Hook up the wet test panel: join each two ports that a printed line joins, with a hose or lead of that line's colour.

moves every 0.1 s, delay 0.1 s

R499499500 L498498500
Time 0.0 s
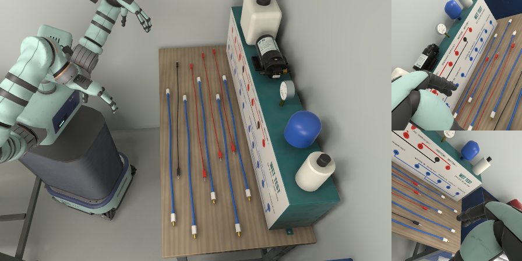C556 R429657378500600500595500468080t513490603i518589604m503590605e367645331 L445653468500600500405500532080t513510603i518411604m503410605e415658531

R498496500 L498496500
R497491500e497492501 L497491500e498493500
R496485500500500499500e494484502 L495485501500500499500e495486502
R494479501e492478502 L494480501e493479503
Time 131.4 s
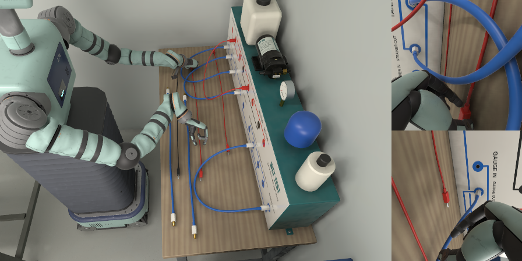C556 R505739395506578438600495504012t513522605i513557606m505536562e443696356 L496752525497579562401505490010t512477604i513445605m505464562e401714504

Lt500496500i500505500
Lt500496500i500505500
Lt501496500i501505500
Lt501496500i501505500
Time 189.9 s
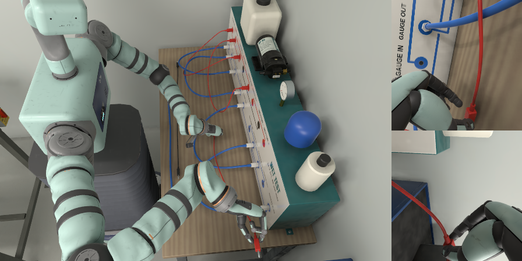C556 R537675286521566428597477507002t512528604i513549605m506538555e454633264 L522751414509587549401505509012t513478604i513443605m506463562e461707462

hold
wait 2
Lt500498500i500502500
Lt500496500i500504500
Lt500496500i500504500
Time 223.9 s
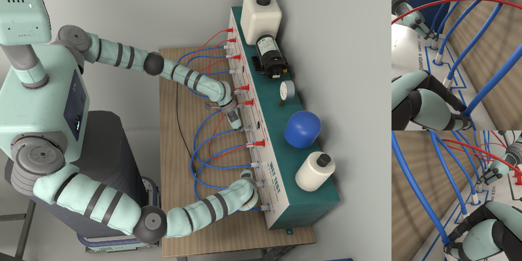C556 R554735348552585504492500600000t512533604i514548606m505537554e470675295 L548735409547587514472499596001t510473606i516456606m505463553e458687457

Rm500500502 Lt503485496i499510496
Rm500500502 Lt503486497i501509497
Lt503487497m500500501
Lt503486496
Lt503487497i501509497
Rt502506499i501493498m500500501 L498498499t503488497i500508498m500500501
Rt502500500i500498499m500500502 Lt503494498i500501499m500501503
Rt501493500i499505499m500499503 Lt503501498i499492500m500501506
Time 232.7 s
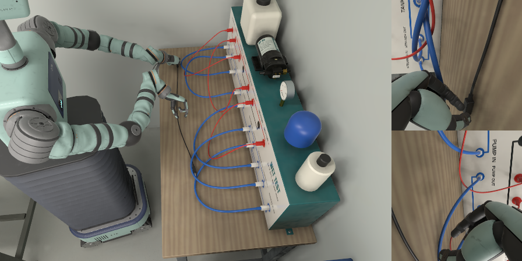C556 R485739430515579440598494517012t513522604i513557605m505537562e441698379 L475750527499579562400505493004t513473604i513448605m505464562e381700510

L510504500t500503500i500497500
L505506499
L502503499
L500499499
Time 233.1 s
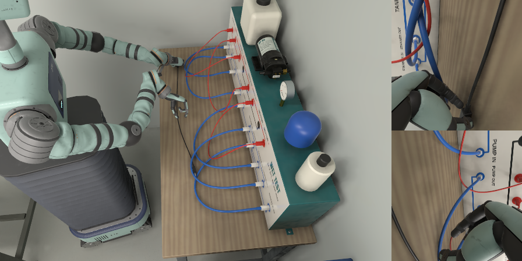C556 R485739430515579440598494517012t513522604i513557605m505537562e441698379 L478752527499579562400505493008t512476604i513446605m505464562e384701509

hold
hold
Lt501498500i500501500
Lt500496500i500504500
hold
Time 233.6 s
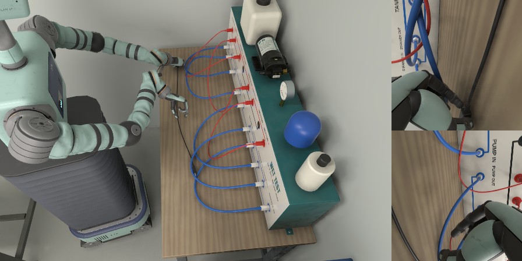C556 R485739430515579440598494517012t513522604i513557605m505537562e441698379 L478752527500579562400505493007t512475604i513447605m505464562e384701509

Lt500496500i500504500
Lt500496500i500504500
Lt501496500i501504500
Lt501496499i501504499
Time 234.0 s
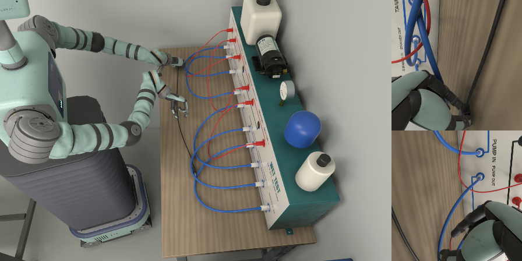C556 R485739430515579440598494517012t513522604i513557605m505537562e441698379 L478752527500579562400505493002t512472605i513450606m505464562e384701509

Lt501491497i501509497m500500498
L498498499t501489497i501511497m500500497
L494492500
L489485502i502510497m500500497
L482479506t501489497i502511496m500500497
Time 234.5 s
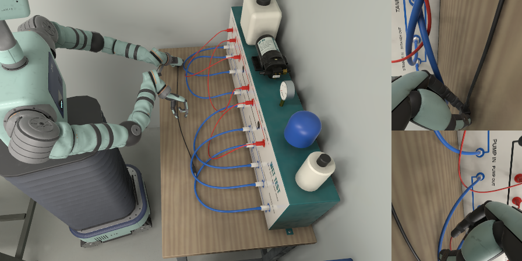C556 R485739430515579440598494517012t513522604i513557605m505537562e441698379 L477750528500579562400505493001t512471605i513451606m505464560e381700510

L478474510i502512496
L479470515t502487496i502513495m500500497e481482519
L483466519t502486495i502514495e484478520
L487463522m500500497e487476518
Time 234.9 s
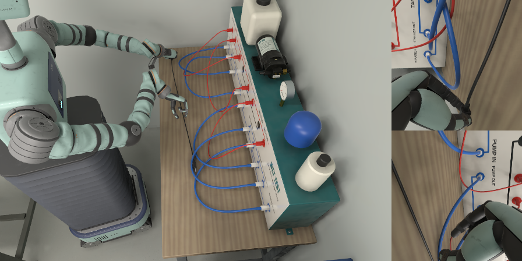C556 R485738430515579440598494517012t513522604i513557605m505537562e441698379 L468739534500579562400505493001t512471605i513452606m506463556e372693519

L490460524e489474517
L492458523
L493457521m500499499
L494455517502499498500
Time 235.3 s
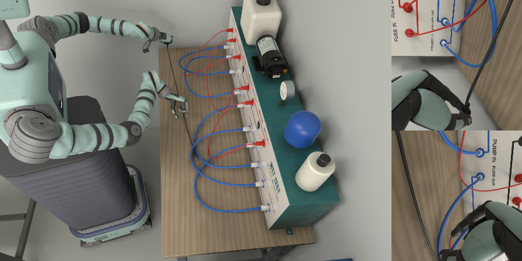C556 R485739430515579440598494517012t513522604i513557605m505537562e441698379 L464722544500579562400505493000t513470605i513451606m506463554e367681526

L495454512505499495500
L497453508506499494500
L498452506507499494500
R500499498 L498452504507500494500
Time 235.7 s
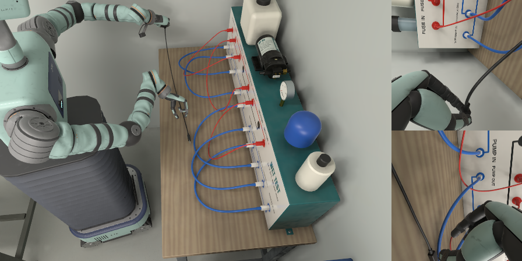C556 R485739430515579440598494517012t513522604i513557605m505537562e441698379 L463702550505574567401513493001t513470605i513451606m506462553e364672529

Re504494502 L498455504506500495500
R500498499 L499471502504500497500
hold
L499498499
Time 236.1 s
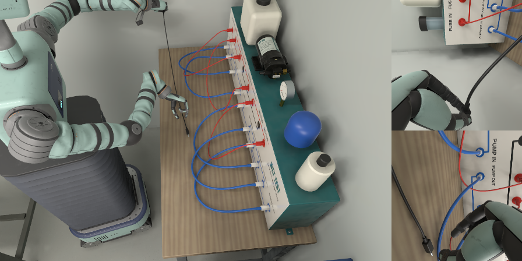C556 R486739430515578440598494517012t513522604i513557605m505537562e442697379 L462687552509569572402519494001t513470605i513451606m506462553e363667530

hold
hold
hold
R502512498500495501500e509495496
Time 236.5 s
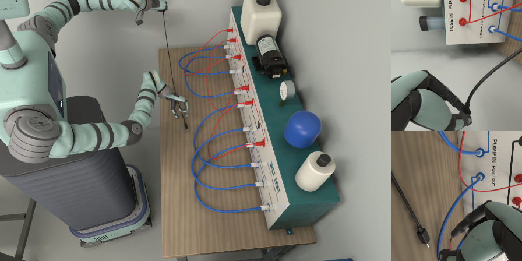C556 R486739430515579440598494517012t513522604i513557605m505537562e442697379 L462687552509569572402519494001t513470605i513451606m506462553e363667530

R506524497500490501500e513493493
R506523497501492500500e508496495
R503517498501496500500
R501514498
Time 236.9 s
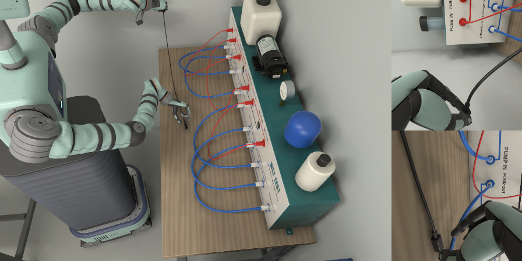C556 R488749429521579442596495527012t513522604i513557605m505537562e446696377 L463687552509568572402519494001t513470605i513451606m506462553e363667530

R499511499
R499505499
hold
hold
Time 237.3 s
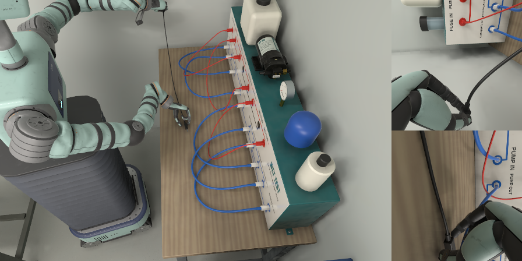C556 R488752429521579442596495528012t513522604i513557605m505537562e445696377 L462687552509569572402519494001t513470605i513451606m506462553e363667530

Rt500502500i500499500
Rt500504500i500497500
hold
Rt500504500i500496500
Rt499503500i500496500
Rt499503500
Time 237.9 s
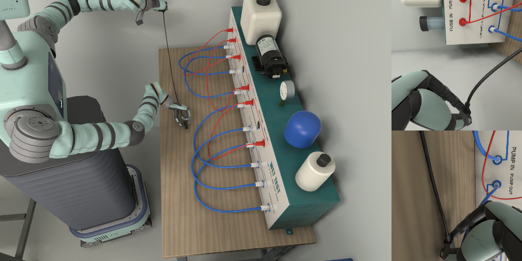C556 R488752430521579442596495528006t513526604i513553605m505537562e445696377 L462687552509569572402519494001t513470605i513451606m506462553e363667530

Rt499503500i500496500
Rt500504500i500496500
Ri500497500
Rt501503499i501497499
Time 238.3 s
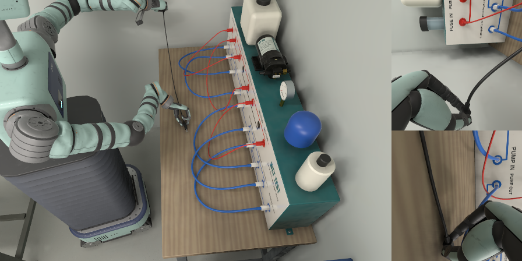C556 R488752430521579442596495528002t512528605i513550606m505537562e445696377 L462687552509569572402519494001t513470605i513451606m506462553e363667530

Rt501507497i501492497m500500498
Rt501511496i502489496m500500497
R499498499
R498492499t501511496i502489496m500500497
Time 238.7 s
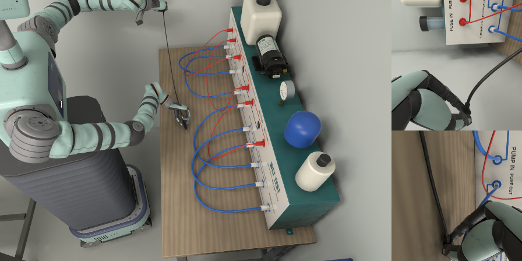C556 R488752430521579442596495527001t513529604i513549605m505537560e445696377 L462687552509569572402519494001t513470605i513451606m506462553e363667530

R496484500
R492475501t501511497m500500497
R489470502
R493479501
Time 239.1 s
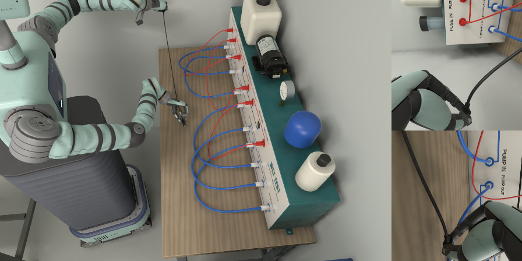C556 R485743431521579442596495528001t513530604i514549605m506537557e445697376 L462687552509569572402519494001t513470605i513451606m506462553e363667530

R497492499m500500498
hold
hold
Rm500500498
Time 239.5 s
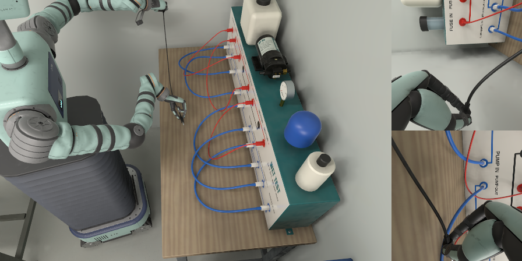C556 R485741431521579442596495528001t513530604i514549605m506537555e445697376 L462687552509569572402519494001t513470605i513451606m506462553e363667530

hold
hold
R499478502500495501500e508493497 L499502496499506502500
R498457505501491502500e513490494 L499507493497512505500
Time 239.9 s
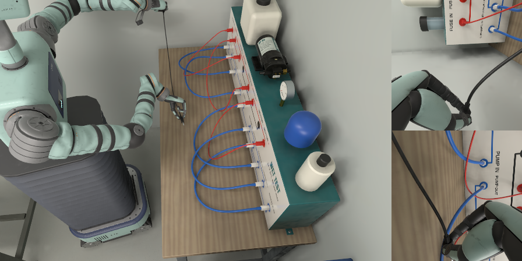C556 R485737431522579443595496531001t513530604i514549605m506537554e447696375 L463688551511569572402518498001t513470605i513451606m506462553e362667530

R498450505501491502500e511490496 L499509492496514506500
R498451506500491502500e508489500 L499509491496515506500
R498456508500491501500e508488503 L499508490496515506500
R498460509500490501500e508486504 L499507489496515506500
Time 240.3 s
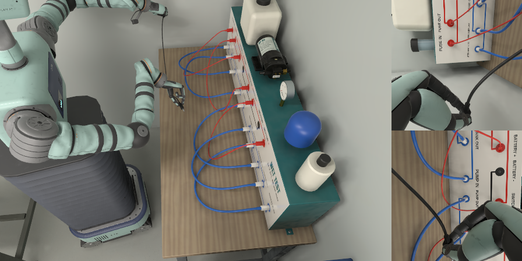C556 R484717435528580447590498544001t513530604i514549605m506537553e451691374 L463693548519574564402509519001t513470605i513451606m506462553e359662531

R498464510500490502500e507485505 L500506488496515506500
R498466510501491502500e507483507 L500505487496515506500
R497466511501491502500e507483507 L499505487495515506500
R498468510500491501500e506483507 L499505488496514506500
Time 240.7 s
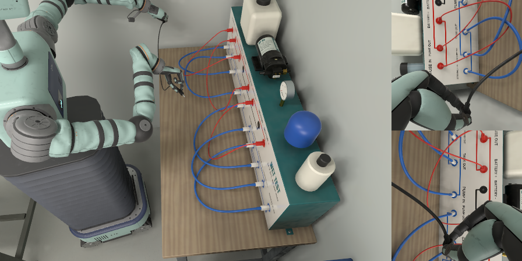C556 R484702440533582453582500557001t513530604i514549605m506537553e454685376 L463696542526580554409502541001t513470605i513451606m506462553e358658531

R498480506500494501500e504489504 L500502491498508503500
hold
L499498498
hold
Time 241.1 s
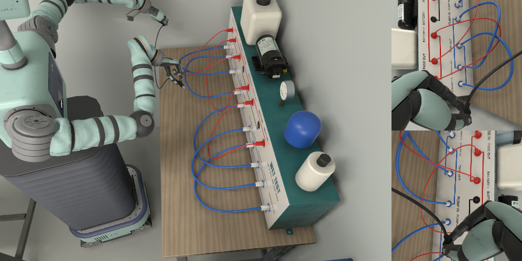C556 R484697442534582454579501561001t513530604i514549605m506537553e455682377 L463697540527582550412500547001t513470605i513451606m506462553e359657532

hold
hold
hold
hold
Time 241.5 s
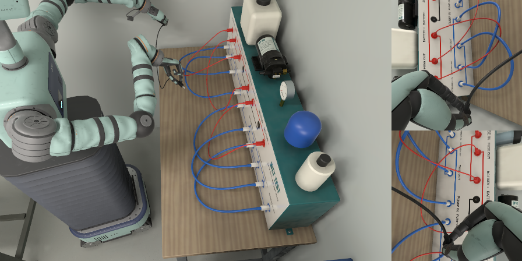C556 R484697442534582454579501561001t513530604i514549605m506537553e455682377 L463697540527582550412500547001t513470605i513451606m506462553e359657532

B503500495
B513498481
B525495464
B533493451
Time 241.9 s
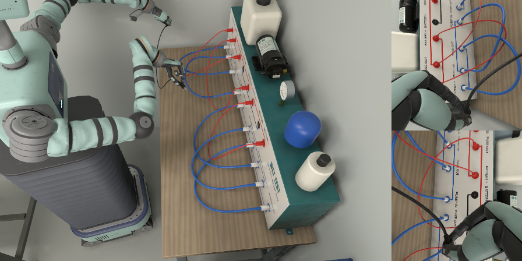C556 R487696438533582453581500558001t513530604i514549605m506537553e457682375 L471697537530582549414501551001t513470605i513451606m506462553e365657532

B536492447
B533493452
B524495465
B510497484
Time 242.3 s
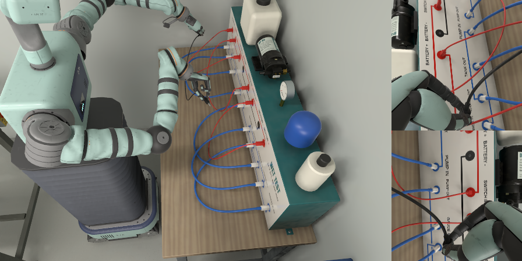C556 R513698418524582448590502544001t513530604i514549605m506537553e469682360 L513698518536582544423499564001t513470605i513451606m506462553e406657531

hold
Lt501487496i503515494m500500499
hold
hold
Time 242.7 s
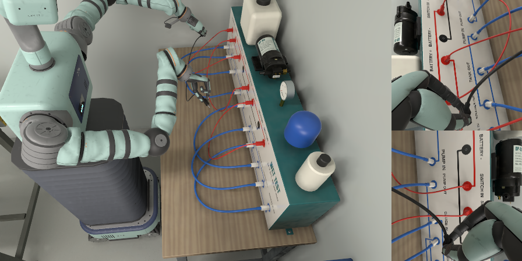C556 R509696418525582448590500544001t513530604i514549605m506537553e469683360 L509696518537582544423501564001t512471605i514452606m506462553e406656531

hold
hold
hold
hold
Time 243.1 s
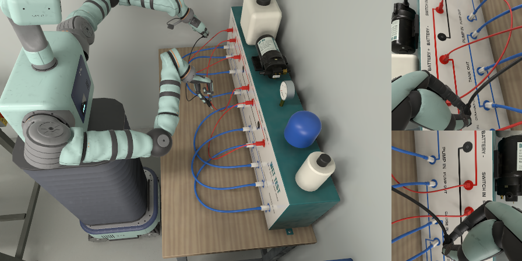C556 R512697418524582448590501544001t513530604i514549605m506537553e469682360 L512698518537582544423500564001t512471605i515452606m506462553e407657530

hold
hold
R506500491500493500500t502511496m500501499 L504500484500505500500
R511501483501486501500 L507500469500509500500
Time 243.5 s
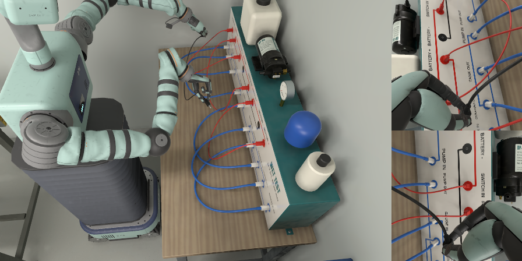C556 R512697417527582449588501548001t513530604i514549605m506537553e471682357 L511698516538582543425501566001t512471605i515452606m506462553e408658530

R511501479501483501500 L508500464500511501500t503486496i501513495
R510501479501483501500 L507500463500511501500
R510500481501483501500 L506500465500511500500
R510500482501483501500 L506500466499511500500
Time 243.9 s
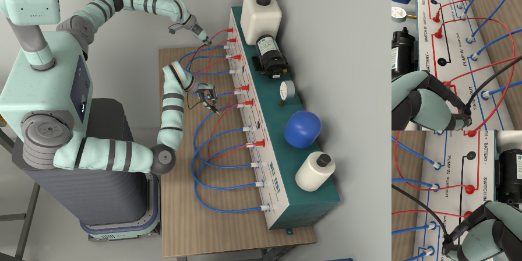C556 R517698409537583457575501567001t513530604i514549605m506538553e474680343 L515698501543582537435500576001t512471605i514452606m506462552e413661529

R510501481501483501500 L506500467499511500500
R511501481501483501500 L507501466500511500500
R511501481501484501500 L507501465500511501500
R511501480501484500500 L507500465500511501500t503486495
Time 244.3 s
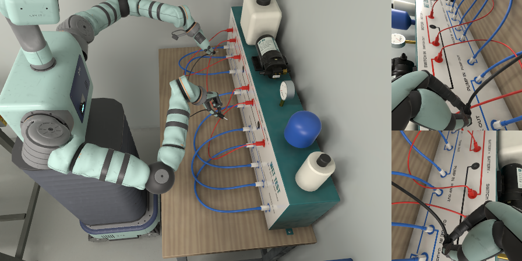C556 R522699402545584469555501584001t513530604i514549605m506538553e474678328 L518699486548583529449500586001t512471605i514452606m506462552e420666525

R512501481501483500500 L508501466500511500500
R512501483500483501500 L509501468499511500500
R514502486500483501500 L512501475499511500500
R517502489501483501500 L515502482500511500500
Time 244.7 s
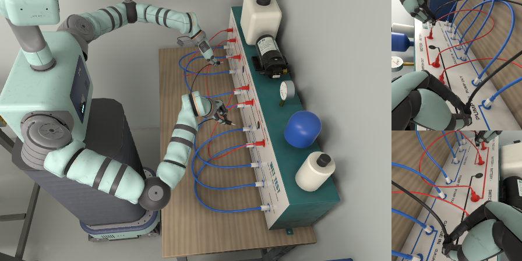C556 R529701394551584484528501596001t513530604i514549605m506538553e471676314 L524701471552583519467500594001t513471605i514452606m506462552e431671519

R521503492501483501500 L519503488500511500500
R524504494500483500500 L523502492500511500500
R526504496500483500500 L525503495500511501500
R524502497501484500500 L523503497499510500500
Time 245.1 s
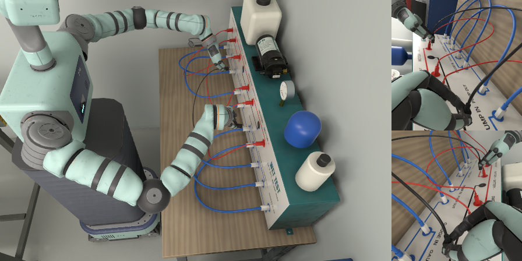C556 R539703392552585496506501600001t513530604i514549605m506538553e471674313 L533703467554584510482500598001t513471605i514452606m506462552e438673513

R513500498501490499500 L513501498500506500500
R502499500
hold
L497497500500499499500
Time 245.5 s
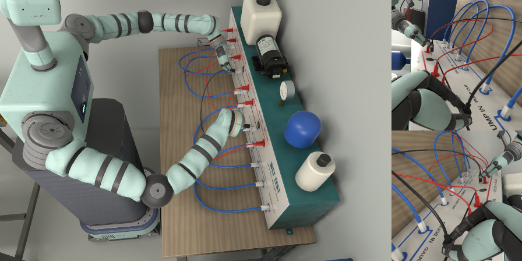C556 R544704392553585504493500600001t513530604i514549605m506538553e473674317 L538704466554584506489500599001t513471605i514452606m506462552e445673507

L499498500
Lt503486495
hold
hold
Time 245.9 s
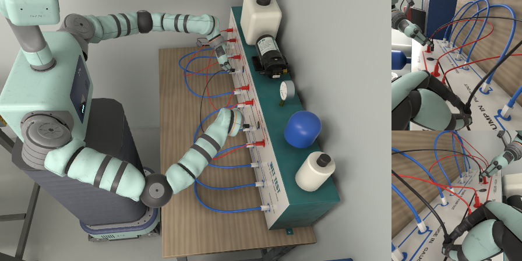C556 R544704392553585504494500600001t513530604i514549605m506538553e473674317 L538704466554584506488500599001t513471605i514452606m506462552e445674507

hold
L499498499
L499498499
hold
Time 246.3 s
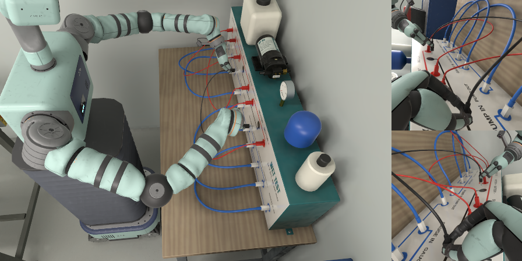C556 R544704392553585504494500600001t513530604i514549605m506538553e473674317 L538704466554584506488500599001t514471605i514452606m506462552e445674507

hold
R504498499500499500500 L504497500
R508497500500498500500 L509496501
R509496500500498500500 L510496501
R507497500501498500500 L509497501
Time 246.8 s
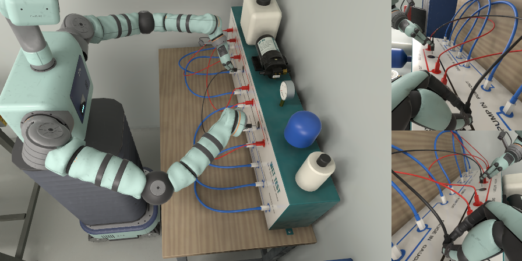C556 R547703392553585505491500600001t513530604i514549605m506538553e474673320 L542703467554584506489500599001t514471605i514452606m506462552e447673505

R506498500 L507498501
R505498500 L505497499
hold
L499498500
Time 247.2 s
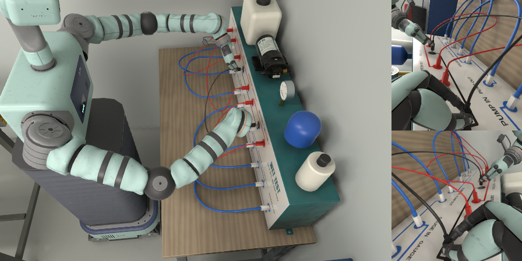C556 R550703393552585506490499600001t513530604i514549605m506538553e475673322 L544703467554584506489500599001t514471605i514452606m506462552e450672502

hold
hold
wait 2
R500498499
hold
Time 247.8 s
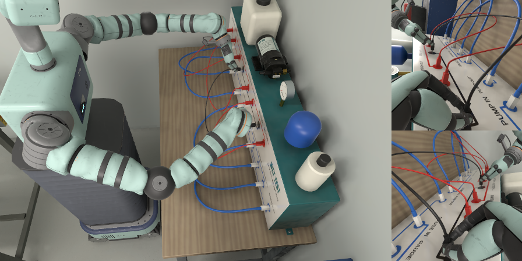C556 R550703392553585506490499600001t513530604i514549605m506538553e475673322 L544703467554584506488500599001t514471605i514452606m506462552e450672502

hold
R500499499
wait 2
Rt501514495i502485494 Lt502482494i502517493m500500501
Rt503525488i505475487m500499501 Lt503471486i505528485
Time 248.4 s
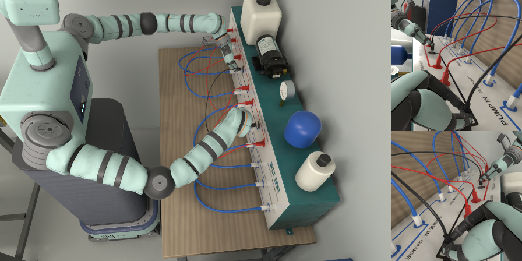C556 R550703392552585506490499600001t513530604i514549605m506538553e475672322 L544703467554584506488500599001t514471605i514452606m506462552e450672502

R501500499500500496500t504534480i507467479 L500500499500500496500t505462478i508535476
R502501499500501493500i508467478 L502501500501499492500t505462477i508536476
R505502499t504534480 L506502501501499494500
R509503500i507466478m500501499 L509502501m500500499
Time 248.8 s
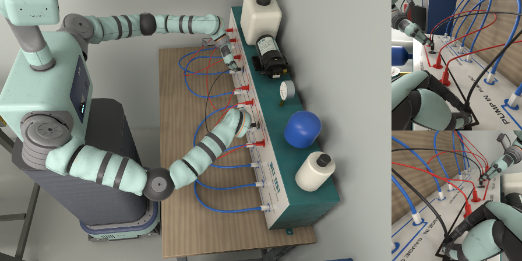C556 R550703392557582506491500600000t514531603i514549605m506537553e474674321 L545703467560580507488500599000t514469604i514452606m506462553e448674503

R513503500 L512502501i508536475
R514502499 L513502502
R515502499 L515502502
R517504499 L515503502
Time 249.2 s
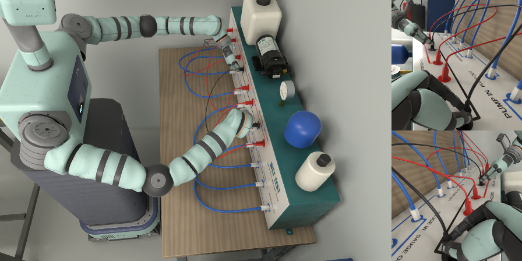C556 R553703393558581506491499600000t516531603i514549605m506538553e475673326 L548703467561579507488500599000t515469604i514452606m506462553e452674499

R514504499 L514503502
hold
hold
hold
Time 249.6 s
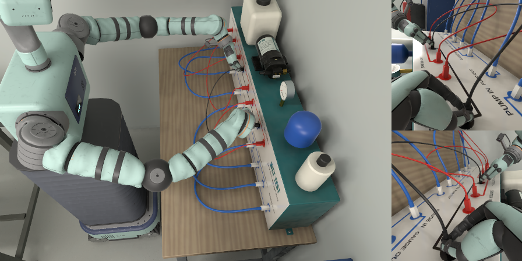C556 R554703393558582506490500600000t518532603i514549605m506538553e476673327 L549703468561579507488500599000t518469604i514452606m506462552e453674497

hold
R507504498t500531482i506468480 L507503501t500466480i507534478
R502503498t499525488i505474486 L502502500t498471486i505529484
R498502498t498521491i503477489 L498501499t498476489i504525487
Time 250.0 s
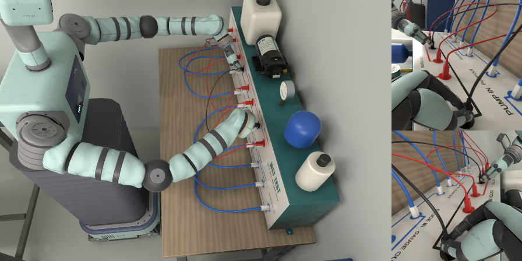C556 R554703393558581506490500600000t518532603i514549605m506538553e476673327 L549703468561579507488500599000t518469604i514452606m506462552e452674498

R495501498t498518492i503480491 L494500499t499478491i504522490
R495500498t499516494i503482493 L495499499t499480492i503520491
Rt500514495i502484494 L496498499t500482493i503518492
Rt500513496i501485494 Lt501483494i503517493
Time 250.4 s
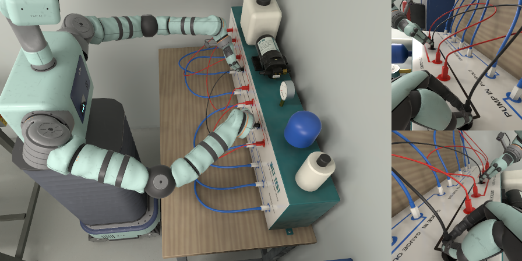C556 R553704392558582506491500600000t515531604i515550606m506538552e475674323 L548704468560579507488500599000t515470605i514451606m506463552e449674502

Rt500512496 Lt501484494i501517493
Rt501509497i501489496 Lt501488496i500514495
Rt500503499i501496499 Lt501496499i502505499
Rt501500500i501500500 Lt501500500i503500500
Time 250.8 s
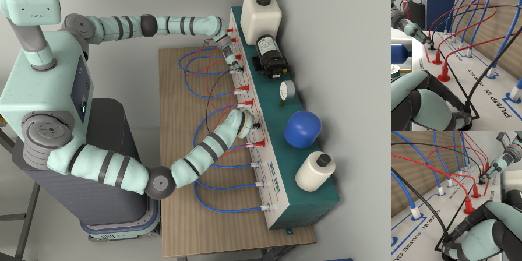C556 R553704392558581505491500600001t515531604i514551606m506538552e475674322 L547704468561579507488500599001t514470605i514451606m506463552e449675502

Rt501499500i501501500 Lt501501500i502499500
Rt501498500i501502500 Lt501502500i502499500
Rt501498500i501502500 Lt501502500i501498500
Rt500494500i500505500m500500502 Lt500505499i500495499m500500502
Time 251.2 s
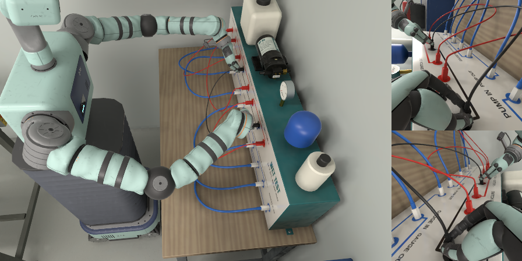C556 R553704392558582505491500600004t515529604i515553606m506538552e474674322 L547704468560579507488500599004t515472605i517449607m506463552e449675502

Rt499494500i499504499m500499505 Lt499506499i498494499m500501505
Rt498495500i498502499m500498506 Li497496499m500502506
Rm500499506 Lt498502500m500501506
R497496499i499500500m500500505 L497497499i498500500m500500505
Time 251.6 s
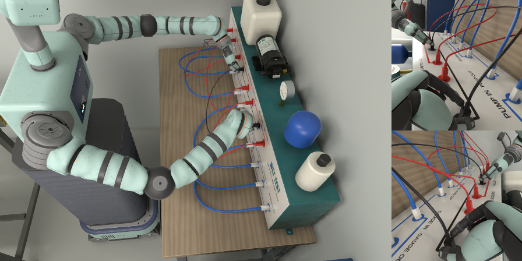C556 R553704392558582505491500600011t514523604i513557605m506537558e474674322 L547704468560579507488500599011t514478604i515444605m506464558e449675502

R489488498t499499500m500500502 L489488498
R478480497m499500502e498492482 L478480498i499500500
R464480497 L465479497m500499501
R454483496 L454482495
